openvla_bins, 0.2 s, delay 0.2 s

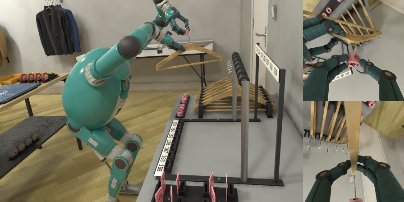R 170 -288 1486, 80 34 49, -40 -29 87, 6, tips 0 -11 144, 12 12 146, -12 12 146. L 184 -390 1467, 61 79 -9, 71 -50 49, 25, tips 0 21 145, 12 -20 146, -12 -21 147. Base. Camera 547, -10 -94 -33

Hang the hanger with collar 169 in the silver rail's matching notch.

128 128 128 128 128 128 0 128 128 128 128 128 128 128 128 128 134 134 132 138 138 125 19 128 128 128 128 128 128 128 128 128 128 128 128
